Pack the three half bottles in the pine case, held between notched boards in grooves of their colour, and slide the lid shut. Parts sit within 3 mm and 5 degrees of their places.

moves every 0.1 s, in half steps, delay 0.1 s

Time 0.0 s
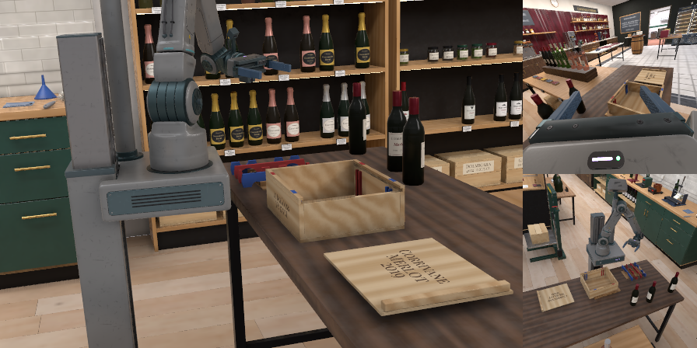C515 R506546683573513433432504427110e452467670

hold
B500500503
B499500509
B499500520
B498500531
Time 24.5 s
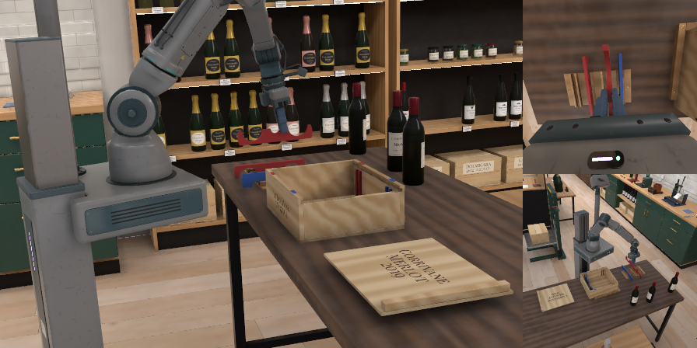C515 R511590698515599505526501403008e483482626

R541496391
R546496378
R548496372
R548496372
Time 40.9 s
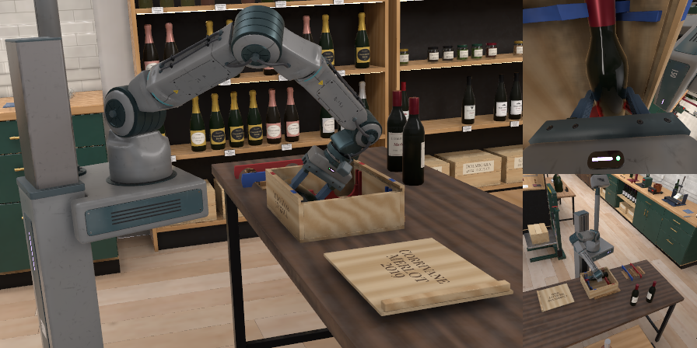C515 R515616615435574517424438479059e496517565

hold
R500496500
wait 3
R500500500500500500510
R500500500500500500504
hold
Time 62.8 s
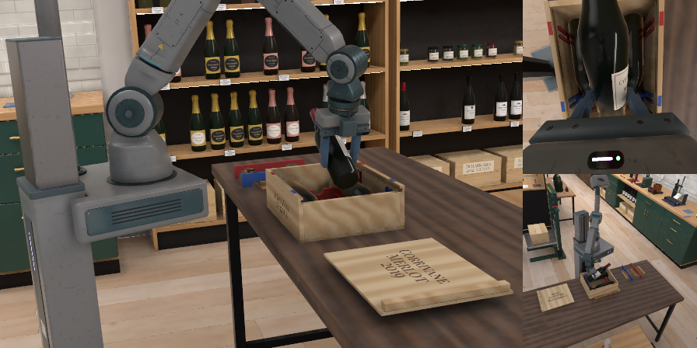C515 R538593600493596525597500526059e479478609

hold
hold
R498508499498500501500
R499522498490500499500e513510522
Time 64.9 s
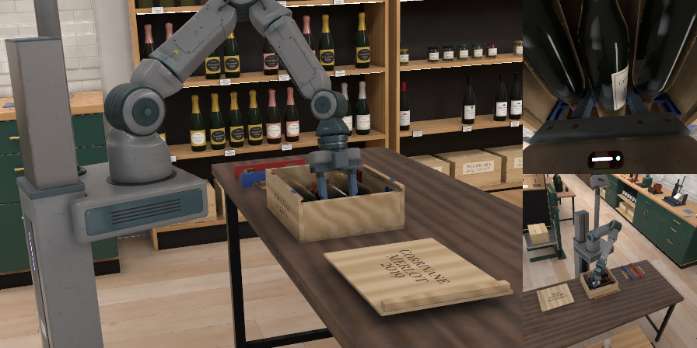C515 R538617597505596472597502525059e487496650

R500480500e487498517
R500456500e475488518
R499430502e462470511
R500412500e455466515
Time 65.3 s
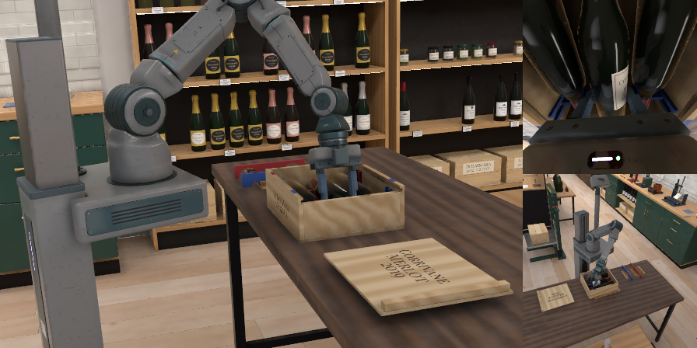C515 R538613597505596472597502525063e485495653

R500404500e451470522
R498404508501502498475e449476528
R493410519503506497500e448482534
R486434538503514495500
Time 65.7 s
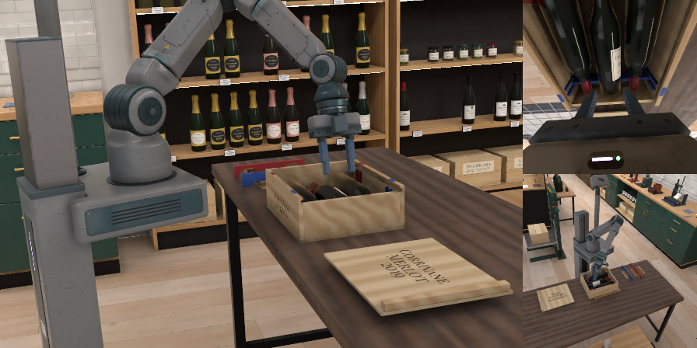C515 R538594598506596472597501525038e475489656

R478470562506524491500
R469496587510534486500
R459506609515540481500
R455508625518546480500
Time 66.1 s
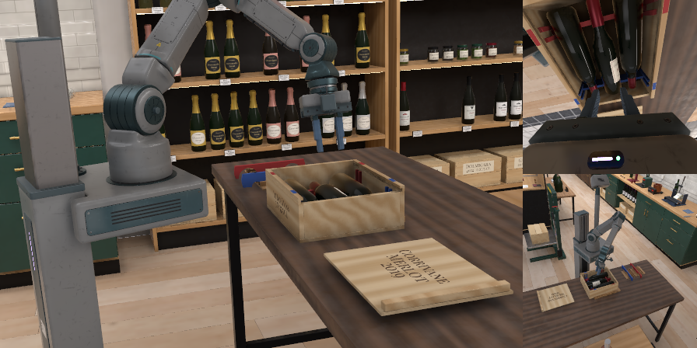C515 R534586609508597476599494509038e464486664

R451508632520548478500e404504554
R453508633522548479500e400508551
R451508634524548479500e398510542
R453508634528548480500e400502526
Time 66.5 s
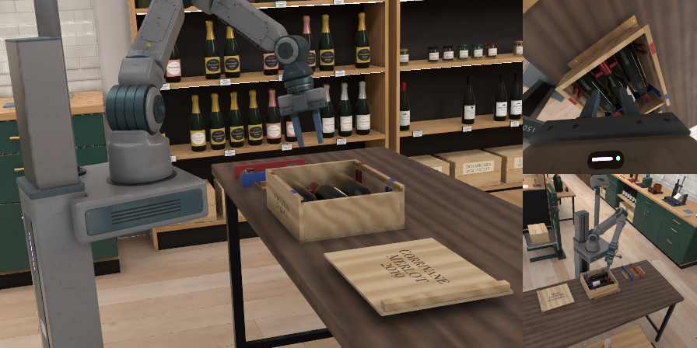C515 R524587636517597485595479475038e444486675

R453508634528546478500
R453506633530546479500
R453506634532544479500
R455506635534544480500
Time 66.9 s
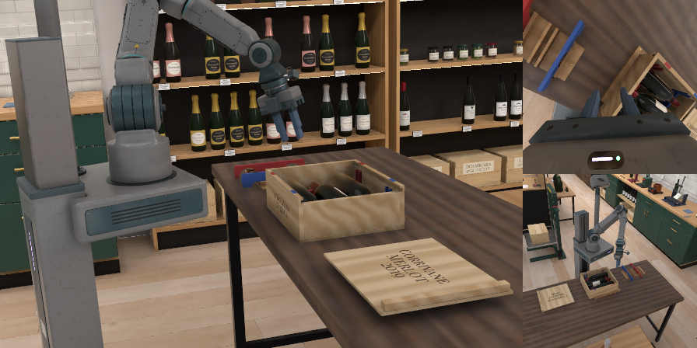C515 R514588663529596497577474441038e422488680

R455508635535544478500
R455506633535544478500e394556520
R456506629537542478500e396566519
R462506616534536480500e410566514
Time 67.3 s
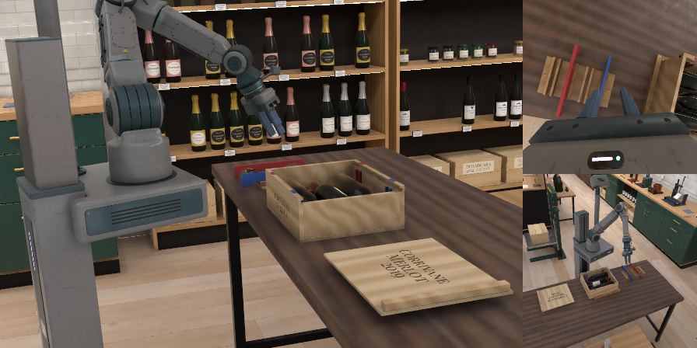C515 R505590691544589508550482415038e401497684

R469510595529530483500e427562512
R483528572522522487500e456558518
R500556549515514491500e489556528
R509566529509506496500e511544530
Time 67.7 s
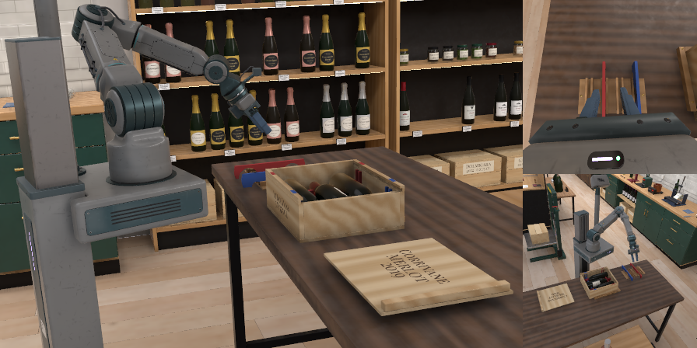C515 R498593711558581514529496404038e385511688

R511554513
R507532504502500499500
hold
R500502500500500500500
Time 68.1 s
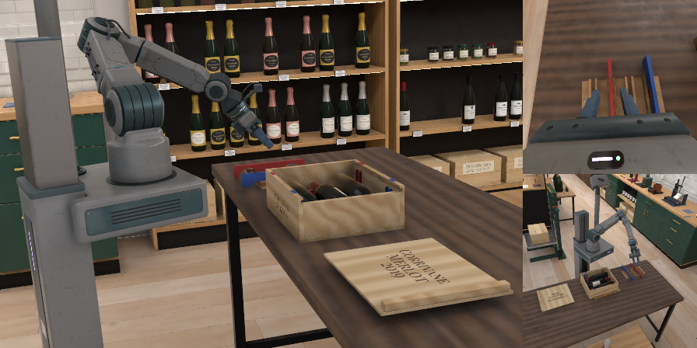C515 R500604715560579516526500403038e388518693

hold
hold
R504514499500500500488
R510532501
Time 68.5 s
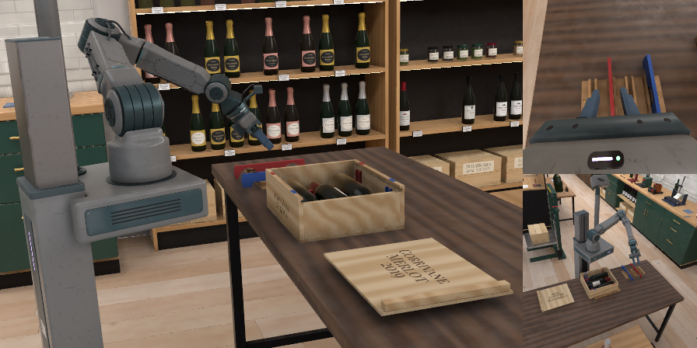C515 R500604715560579516526500403038e388518693

R517552505
R521562506e521556530
R517556505e514558526
R514542502
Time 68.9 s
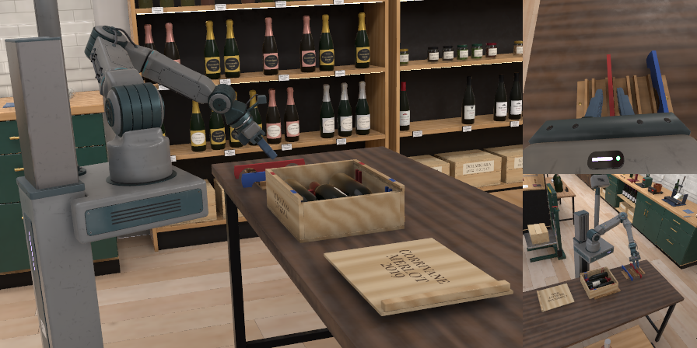C515 R503614716560579515526500403026e391525697

R506522502
hold
hold
R501498498500500500474
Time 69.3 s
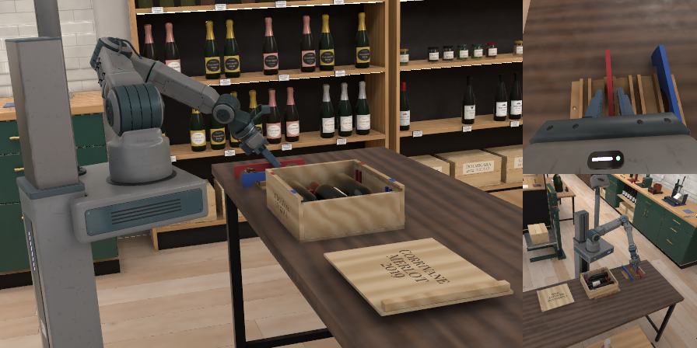C515 R505620716560579515526500403026e393531700

hold
hold
R500500500
R500498500
R500490500
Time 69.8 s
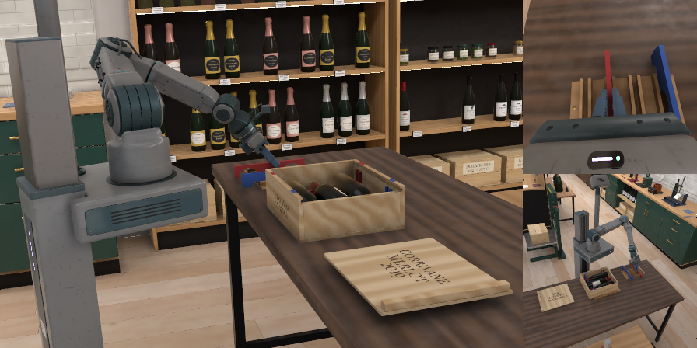C515 R505620716560579515526500403009e393531700

R500476500
R500456500
R500444500e496454483
R500450500e496462484
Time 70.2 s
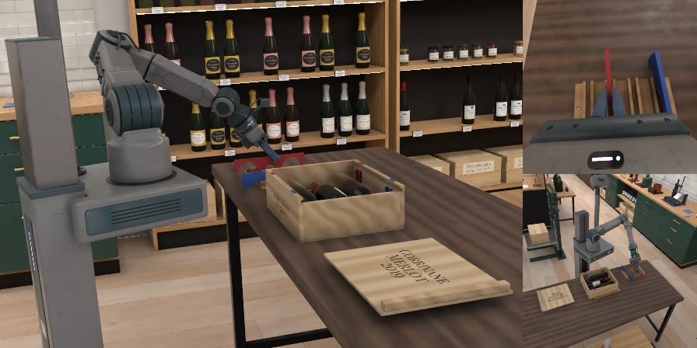C515 R505613716560579516526500403009e393526698

R501464498e497476489
R502482501e500484494
hold
R500500500
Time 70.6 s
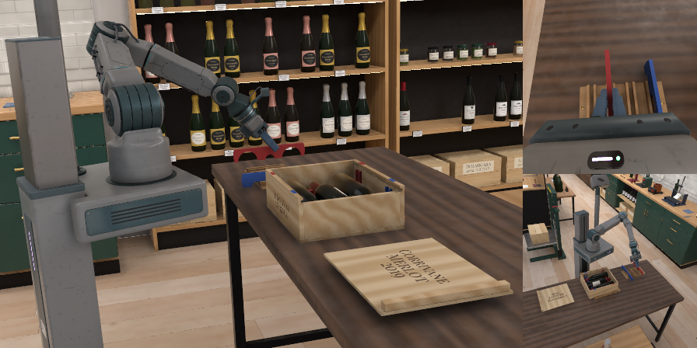C515 R505607716560579516526500403009e392520696

hold
R500498500
R500486500
R501470498
R502442494
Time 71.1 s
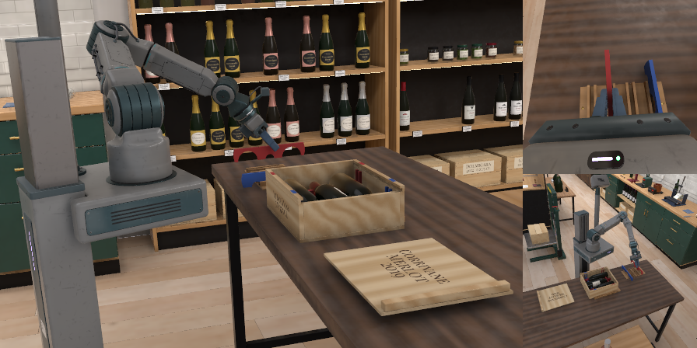C515 R505606716560579516526500403009e392519695

R505422489e492456473
R508428475499500504500e500456475
R515448458498498506500e513458481
R525472436498498508500
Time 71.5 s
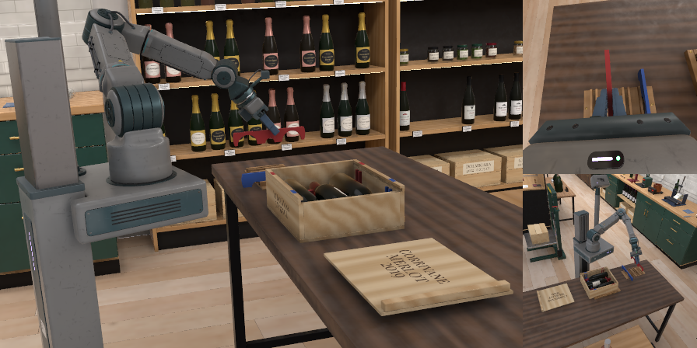C515 R505593714559579516526500403009e392511691

R532488415498498508500
R540496395498500508500e566448484
R544498379498500508500e574452486
R545496373e578460487
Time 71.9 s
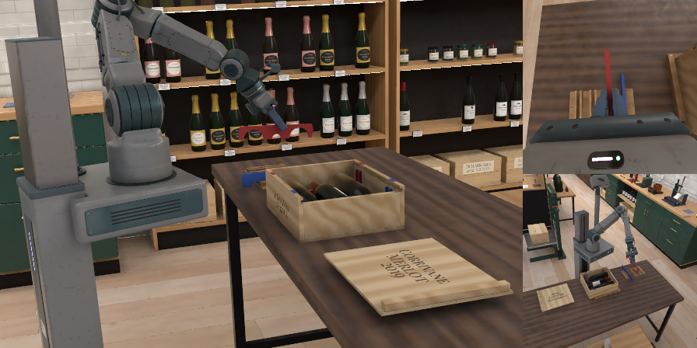C515 R512589698554582515527500404009e401500687

R546496371e580468488
R546494371e583478492
R546494371499502498500e586486493
R546494371500502494500e592494495
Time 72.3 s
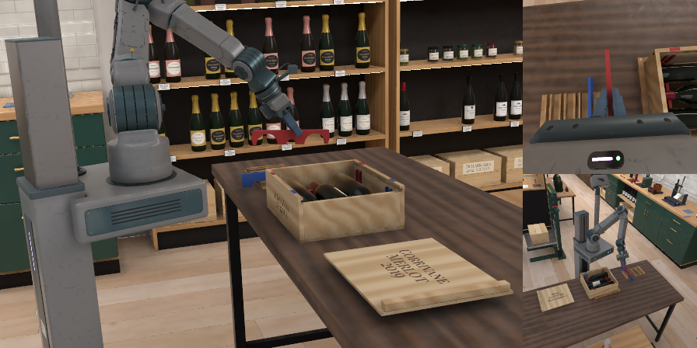C515 R521588672553584515527500404009e418493685

R545494373500502492500e597500492
R540494384500502492500e594504487
R534496401500502492500e586508485
R525508426500500492500
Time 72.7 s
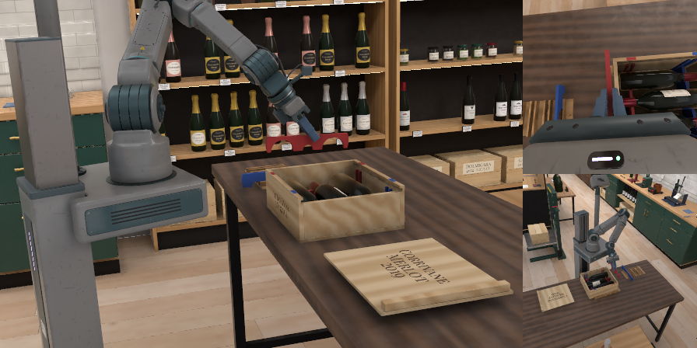C515 R531586646557581514526499403009e437493683

R517522449500500494500
R509530473
R503530488
R501520498
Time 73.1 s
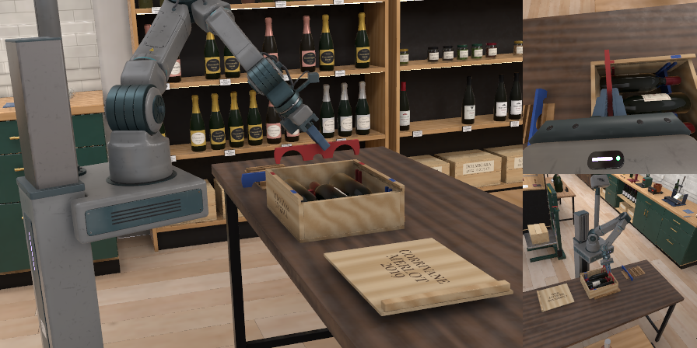C515 R535590634560579514525498403009e451496682

hold
hold
hold
R500508500502500501500
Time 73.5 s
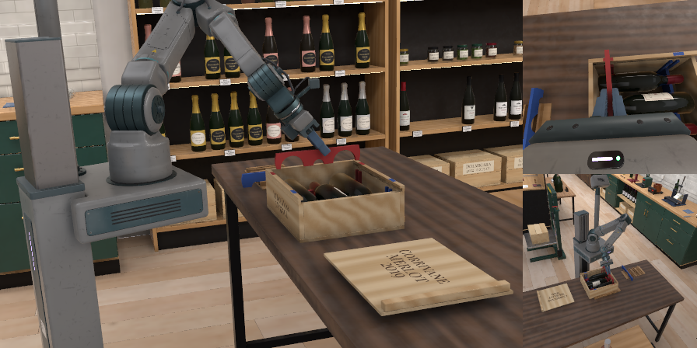C515 R535593634560579514525498403009e453498683

R500518500
R498526499500502500500
R498528501
R498530501
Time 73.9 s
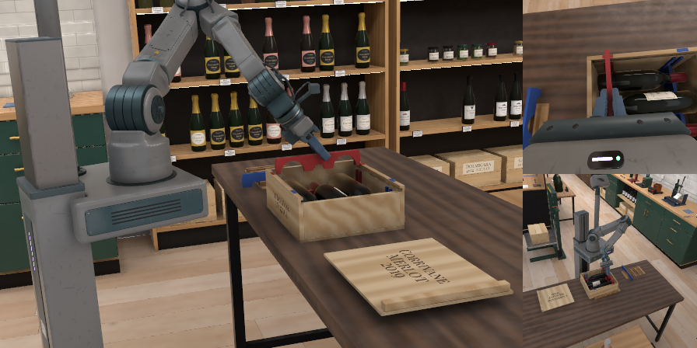C515 R534597634560579514525499403009e455500684

R500530500
R501530498e519532513
R500530500e519534513
R500530500
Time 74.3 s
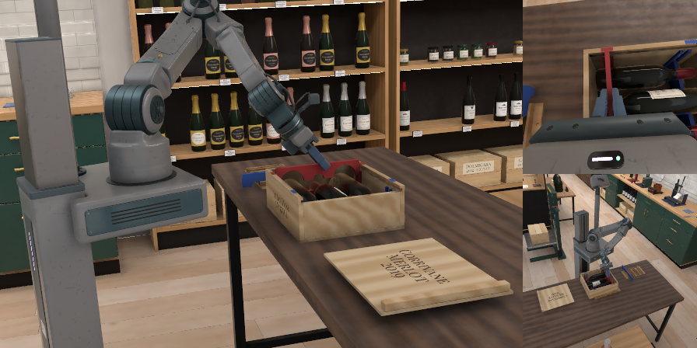C515 R534603634560579514524499403009e459506686

R500530500
R500524500
R500516500
R500508500
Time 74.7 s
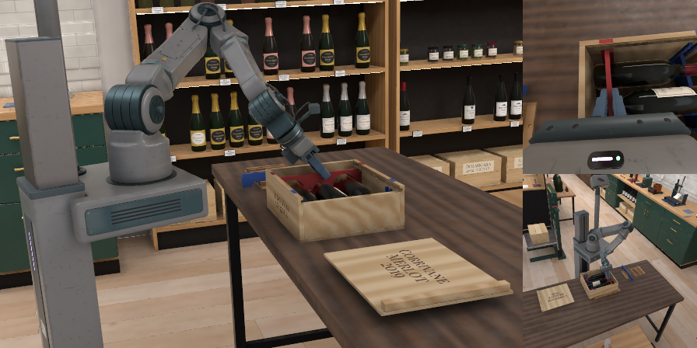C515 R534608634560579514524499403009e462512688

hold
hold
R500500500
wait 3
R500500500500500500513
hold
hold
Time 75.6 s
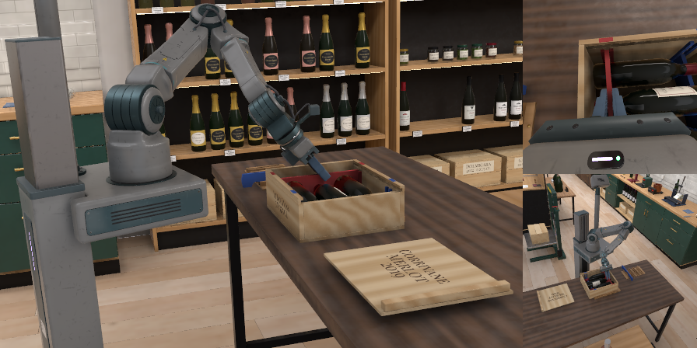C515 R534609634560579514524499403009e462513688

hold
R500496500
R500484500
R500464500
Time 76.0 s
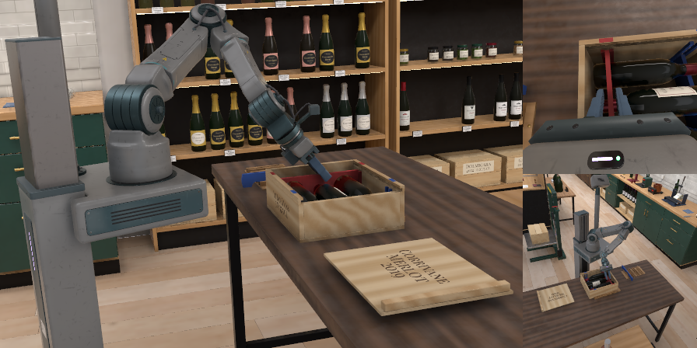C515 R534608634560579514524499403022e462513688

R500436500
R499420504502500501516e452428471
R498422508
R497442520500498500500
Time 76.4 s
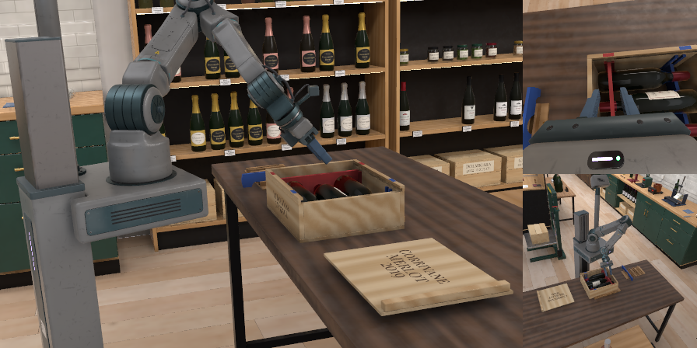C515 R534595635560579515524499403038e456501684

R492468537501496498500
R484490560503496497500
R473500588503496497500e422502521
R464502608503496497500e400506526
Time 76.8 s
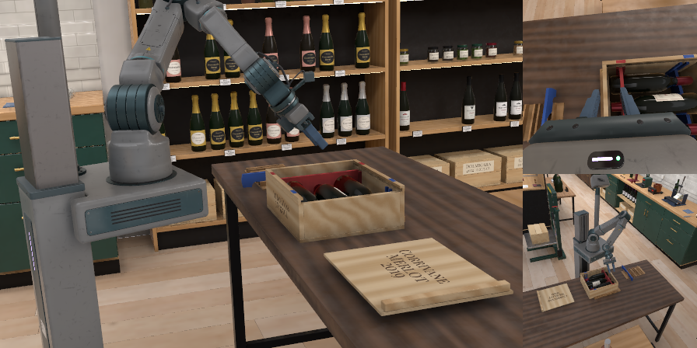C515 R532589644561578517527500404038e444494683

R452502620503496497500e385508522
R446504620503498495500
R442504619502500494500
R440504611500502494500
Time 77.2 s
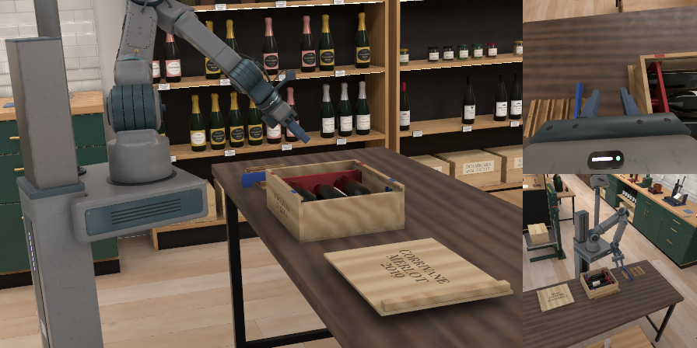C515 R522590668563575519529501404038e422496687

R442504597500504494500
R451508576
R467516557501502498500
R484532537501502498500
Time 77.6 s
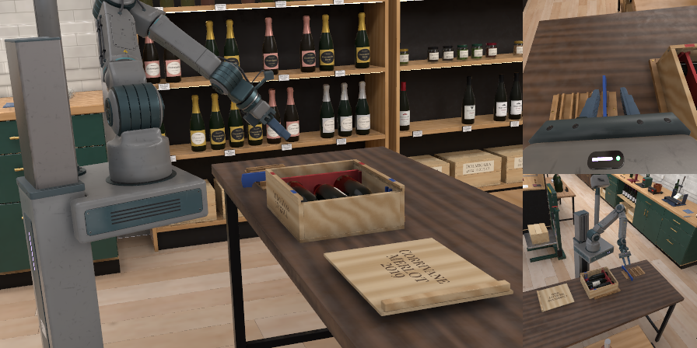C515 R511591687566573518526500404038e402496684

R502556525
R511566515
R513556505
R508534500
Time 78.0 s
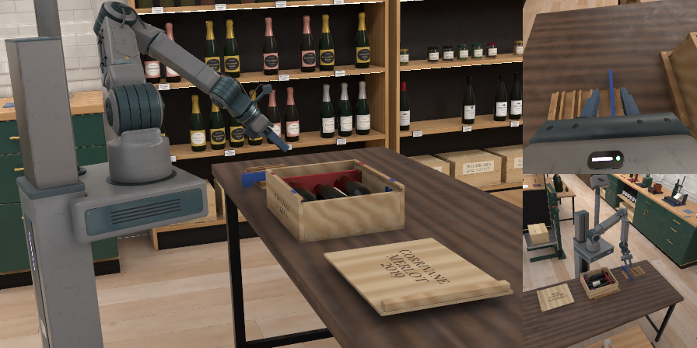C515 R511602691567573517525499403038e400508692

R504514499
R502504501
R500500500
hold
R502504501500500500488
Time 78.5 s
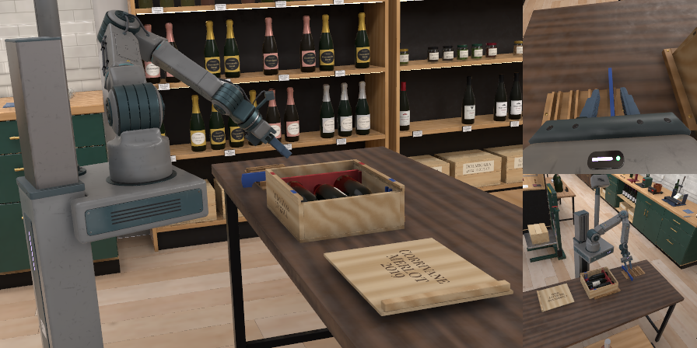C515 R512605691567573517526500403038e401514695

R506518502
R514534504e508550525
R520552503
R524558504
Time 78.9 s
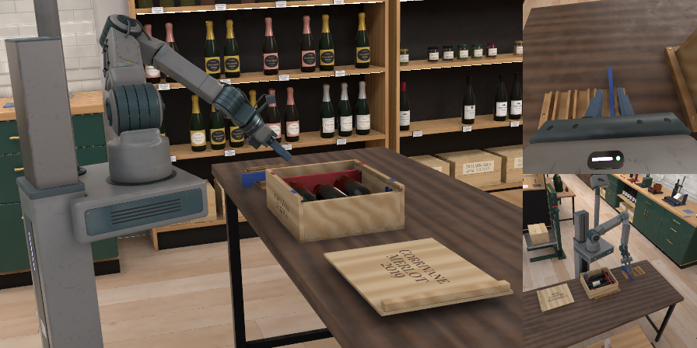C515 R513609692566573517526500403026e402518698

R520552503
R514534504
R504516501
hold
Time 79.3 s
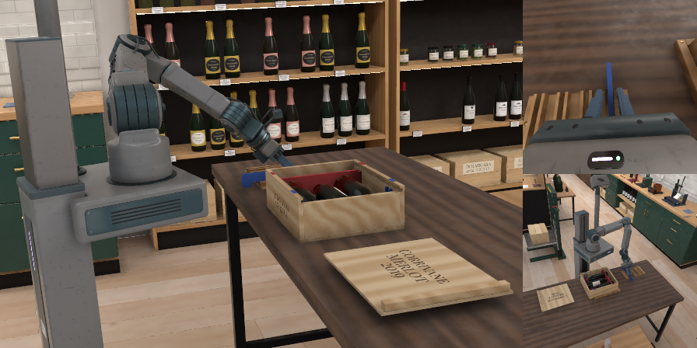C515 R517619692566573517526499403026e405531703

hold
R500500500500500500474
hold
hold
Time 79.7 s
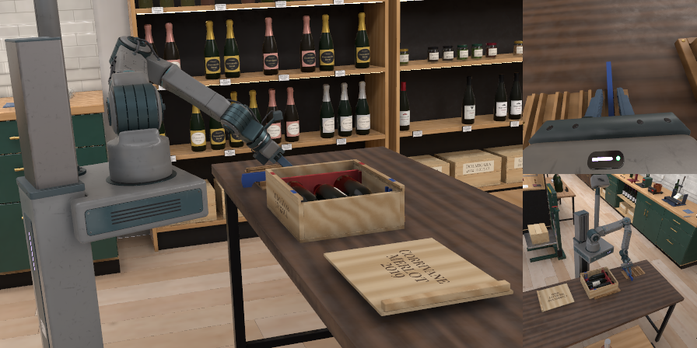C515 R517620692566573517526500403017e405531703

hold
R500496500
R500484500
R500470500
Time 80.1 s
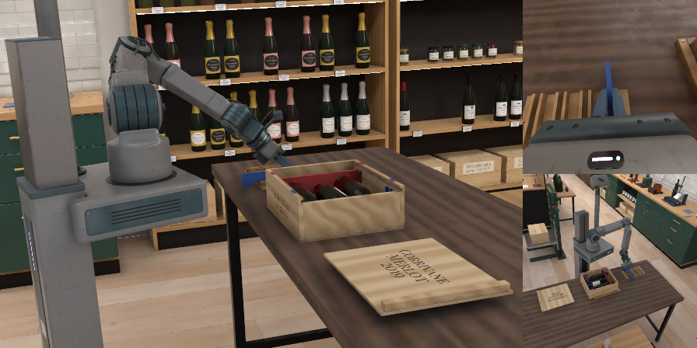C515 R517619692566573517526499403008e405531703

R500452500
R500444500
R501452498
R501470498
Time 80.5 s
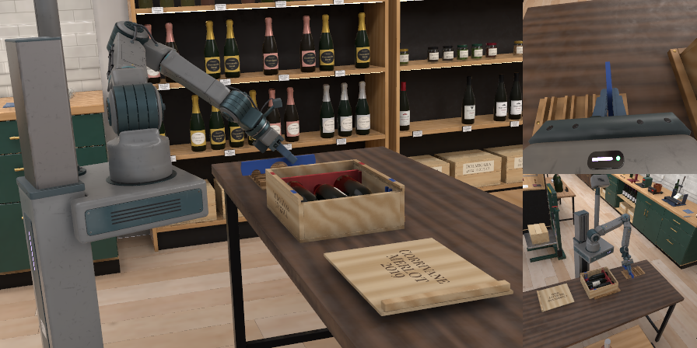C515 R517609693566573517526500403008e405521700

R500488500
hold
hold
R502486501
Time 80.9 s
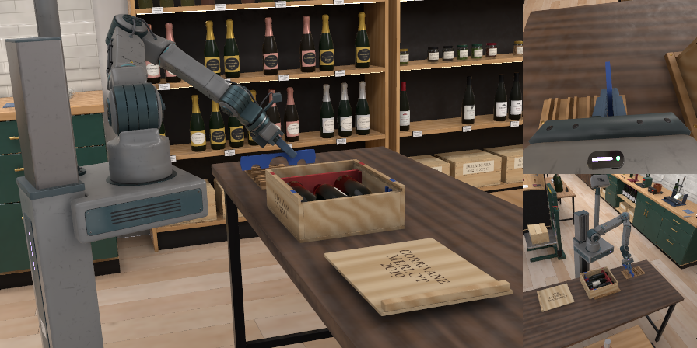C515 R517607693566573517526500403008e405516698

R502468501
R503440495
R504422485
R513426466
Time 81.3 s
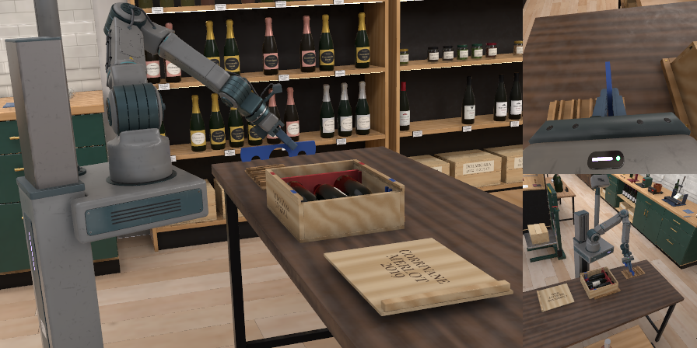C515 R517598692567573517526499403008e406509694

R520448447e520454470
R530472423e534488496
R539488405e552506514
R546494386e576512518
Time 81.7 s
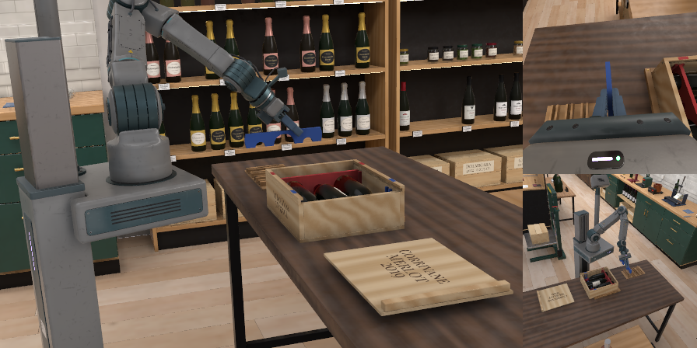C515 R522589680566573517526499403008e410497687

R547496376e596510512
R546494371499502502500e611504502
R546494371
R546496371
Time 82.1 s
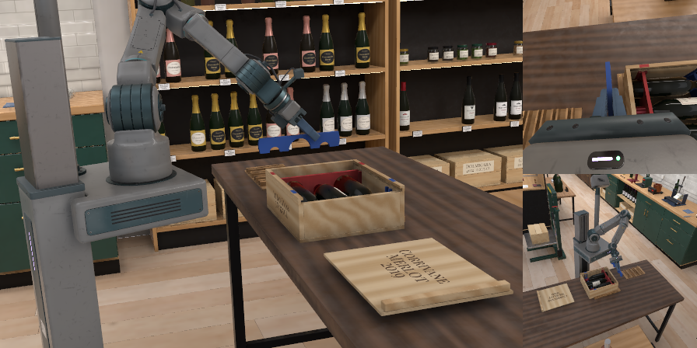C515 R532587655566573517525500403008e429499689

R544496371
R544494371e630502453
R541494372e626508444
R541496372
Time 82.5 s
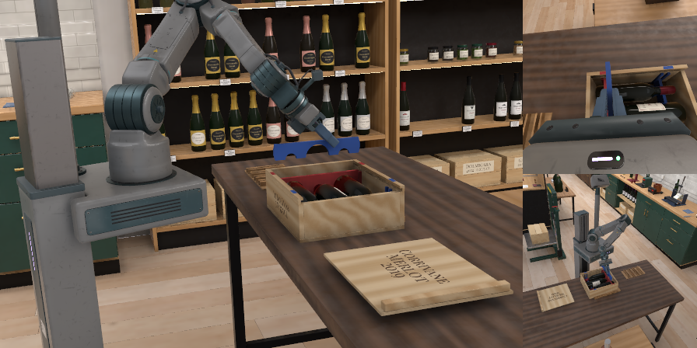C515 R541587628566574517525500403008e456499682

R539496372499500498500
R535496381e597510422
R529498396e580516430
R522510423e563520446
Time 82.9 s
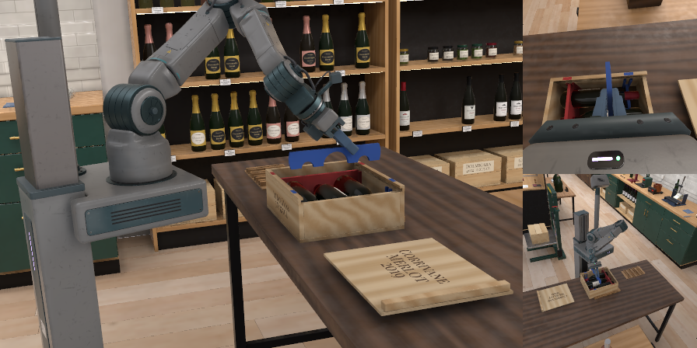C515 R549586603566573517525499403008e479500666

R514522446498502499500
R508530471
R503530488
R501520498
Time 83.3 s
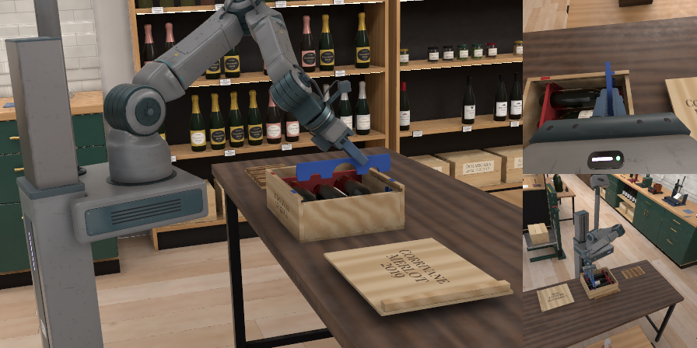C515 R552591593566573516525499403008e490504658

hold
hold
hold
R500508500
R499518498502500501500
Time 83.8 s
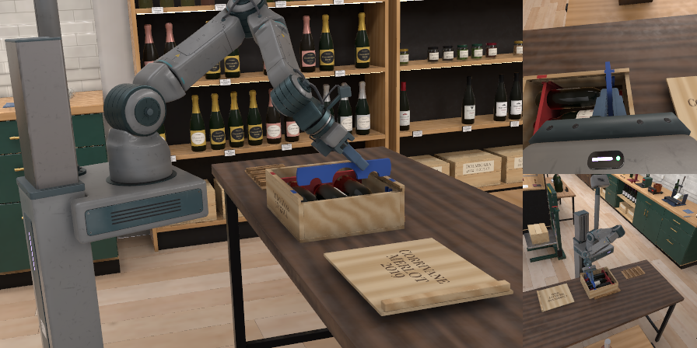C515 R552593593566573516525499403008e491506657

R499528498
R500530500
R499530502
R500528500
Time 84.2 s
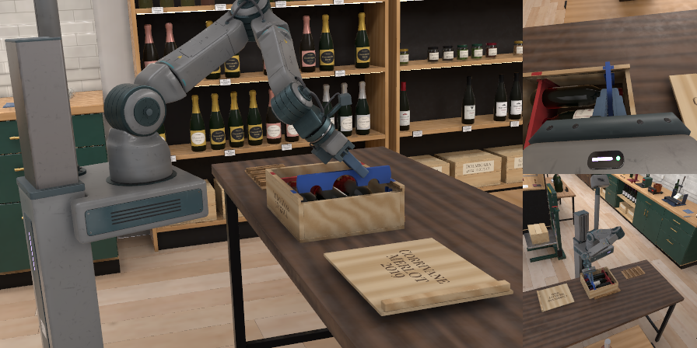C515 R551598593566573517525500403008e494509656

R500530500
R500532500e516528500
R500532500e516530502
R500530500
